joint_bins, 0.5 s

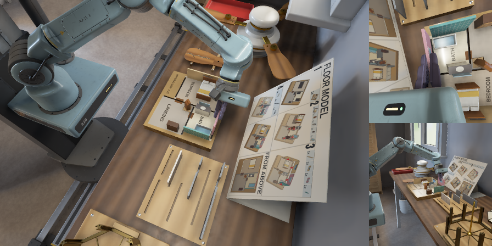R joints -41 61 -46 71 -19 79 -102, 665 91 112, 0 -59 -81, -100 1 0, 4. Torso joints 448. Base. Camera 694 -287 688, -18 47 -87, 93 36 0

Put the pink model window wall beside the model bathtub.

129 134 132 130 132 120 135 0 128 128 128 128
